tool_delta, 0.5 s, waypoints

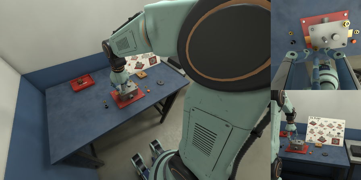R -80 433 379, 0 100 3, 99 1 -10, 21, tips 0 -18 147, 16 9 146, -16 10 147. Camera 554, 0 76 65, 100 0 0

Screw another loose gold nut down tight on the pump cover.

R509508464500499432501t500499500i500500500m500500500
